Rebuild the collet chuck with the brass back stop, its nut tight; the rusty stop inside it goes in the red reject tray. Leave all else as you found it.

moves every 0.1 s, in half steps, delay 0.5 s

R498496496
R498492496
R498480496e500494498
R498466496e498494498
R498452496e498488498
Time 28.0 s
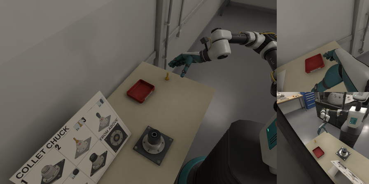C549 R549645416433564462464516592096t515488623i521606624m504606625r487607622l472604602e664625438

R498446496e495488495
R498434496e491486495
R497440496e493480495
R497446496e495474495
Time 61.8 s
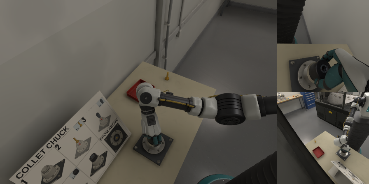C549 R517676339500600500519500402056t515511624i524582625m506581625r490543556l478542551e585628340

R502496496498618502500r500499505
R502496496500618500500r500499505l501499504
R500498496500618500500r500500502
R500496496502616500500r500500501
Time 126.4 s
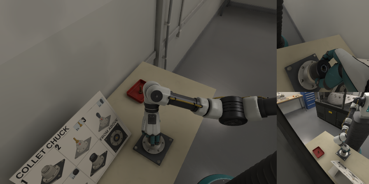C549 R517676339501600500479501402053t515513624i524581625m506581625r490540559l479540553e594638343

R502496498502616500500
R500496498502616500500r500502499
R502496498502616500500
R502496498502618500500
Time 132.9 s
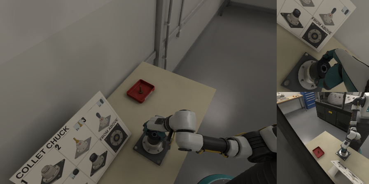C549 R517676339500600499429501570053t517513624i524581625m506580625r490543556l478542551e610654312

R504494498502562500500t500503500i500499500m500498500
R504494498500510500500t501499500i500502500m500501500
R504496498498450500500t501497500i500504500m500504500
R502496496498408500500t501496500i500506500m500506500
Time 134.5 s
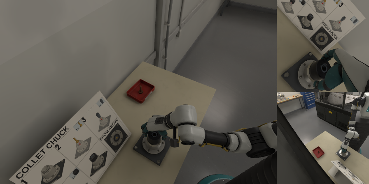C549 R517676339500600501401500511067t515506624i524587625m506587625r490540566l479538558e614656325

R500494498498384500500
R502494498496388498500t500505500i500495500m500495500
R502494498496400498500
R502492496498414500500t500505500i500495500m500495500
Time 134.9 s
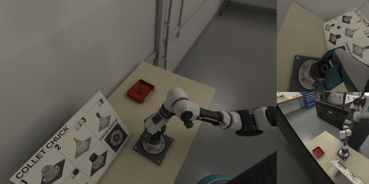C549 R517676339500600501423501436067t515506624i524587625m506587625r490540566l478539559e609650342

R502494496500426500500t500504500i500495500m500495500
R504494497500446500500t500504500i501500500m500499500
Rt499500500i500499500
Rt500510499i500496500m500496499r500500499l500500499
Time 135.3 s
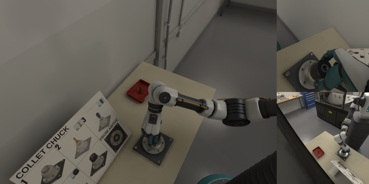C549 R517676339500600500490500400060t515509624i524584625m506584625r490540566l478539559e591635342

Rt500518498i499491499m500491498r500500497l501500497
Rt501524496i499488498m500488497
R502496498502508500500t501522497i499489499r500500497
R502496498502534500500i499489499m500488498r500500497l501501497
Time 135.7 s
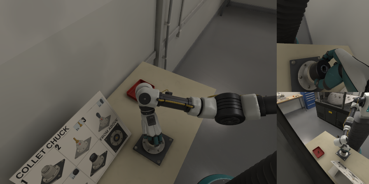C549 R517676339500600500528500404056t516511625i524582625m506582625r490540566l478539559e582623338

R502496498500560500500t501520497m500489498
R504496498500574502500t501519497i499490499r500500497
R502496498500590502500t501517497i499491499m499490498r500501497l500500498
R502496498500604500500t502515498i499492499m499491498l500500498
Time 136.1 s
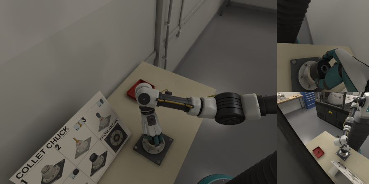C549 R517676339500600500526500403052t515513624i524580625m506581625r490540563l479539557e582624338

R502496498500614500500r500501497l500500498
R502496498500618502500t502514499m500492499l500501498
R502496498502618502500r500501498
R502496500502620500500
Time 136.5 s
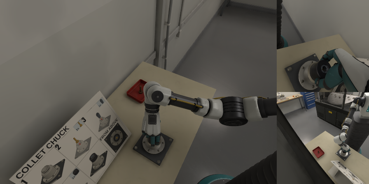C549 R517676339500600501477501403052t515513624i524580625m506581625r490540560l479540554e595639344

R502496500502618500500
R502496500502616500500t501513498r499502499l500501500
R502496500502614500500
R504496500502616498500
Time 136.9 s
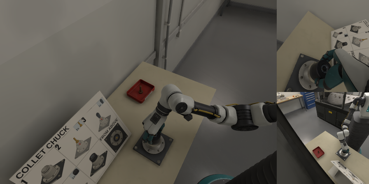C549 R517676338500600500414500449053t515513625i524580625m506581625r490541557l478541551e611652340

R504496498502620498500
R504496498502620498500
R504496498502620498500
R504496498502618498500t498514498
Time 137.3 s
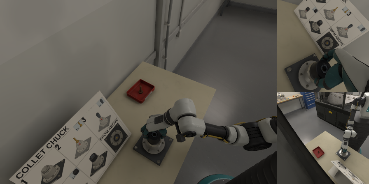C549 R517676339500600499404500528053t517513624i525581625m506581625r490543556l478542551e614656321

R502496498502616498500
R504494498502614498500t498513499i498493500m500493499
R504494498502580500500t500506500i499497500m500497500
R504496498500534500500t501500500i500501500m500501500
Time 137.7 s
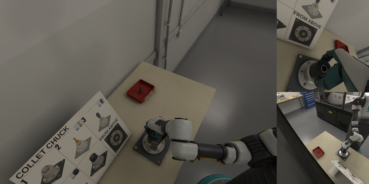C549 R517676339500600499457501590053t517513624i525580625m506581625r489543556l478542551e605650309

R504498497498474500500t501498500i501503500m500503500
R504498497498424500500t501496500i501505500m500505500
R504498497500394500500t499495500i500506500m500506500r500499502l500499501
R502496498500386500500r500498506l501498505
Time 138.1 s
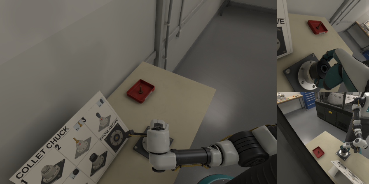C549 R517676339500600501528499596054t516512624i524580626m507580626r489543556l478542551e590637308

R500496500500384500500t498498500i499503500r500499504l500499503
R500496500500382502500i499501500r501497504l501498505
R500496498500380502500r501498504l501499504
R502496498500382502500l501499504
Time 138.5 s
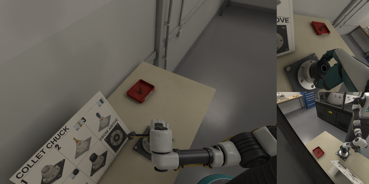C549 R517676338501600500488501599062t517508625i525585626m507585626r489543556l478542551e599645307

R502496498500384502500r500500502
R500496498500384502500r500500502
R500496498498386500500l500500501
R500496498498384500500r500501501
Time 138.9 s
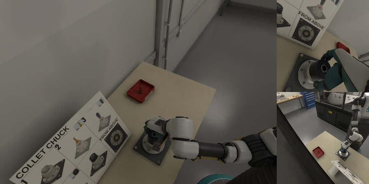C549 R517676339501600500419501558067t515506625i524587625m506587626r490540562l479539557e611655314

R502496498498384500500r499501501
R502496498498380500500
R502496498496382498500
R500494498496386498500
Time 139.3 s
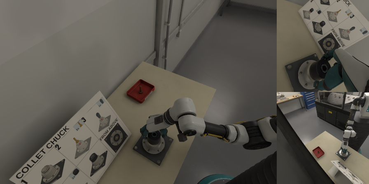C549 R517676339500600501402501481067t515506625i524587625m506587626r491539565l479539559e614655333

R500492496498392500500t500510500i500495500m500495500
R502494496498406500500
R502494498500418500500t500504500m500495500
R504494498500436500500t500498500i500495500m500495500
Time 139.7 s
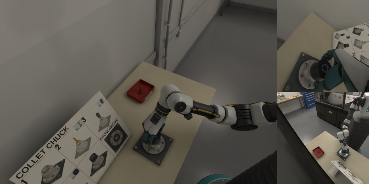C549 R517677339500600502446501416067t515506625i524587625m506587626r490540566l479539560e603645344

R504492497500462498500t500499500i500499500m500499500
R504494497500484498500t500510499i500496500m500496499r500500499l500500499
Rt501520497i499493499m500492498r500500497l501500497
Rt501524496i499489499m500489497
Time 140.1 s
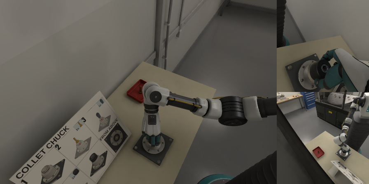C549 R517677339500600500511500401056t515512625i524583625m506583626r490540566l479539560e586630340

R504496498500502500500t501522497i499490499r500500497
R502496498502522500500i499488499m500488498r500500497l501500497
R502496498502548500500t501520497i499489499m500489498
R504496498500566502500t501518497i499490499m499490498r500500497
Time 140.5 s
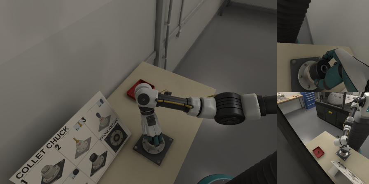C549 R517676339500600500528500404054t515513624i524581625m506581625r490540565l479539559e581623337

R504496498500578502500t501517498i499491499m499491498r500501497l500500498
R502496498500596500500t501516498i499492499l500500498
R502496498500610500500t502514498i499493499m500492498r500501497l500501498
R502496498500616502500r500501498
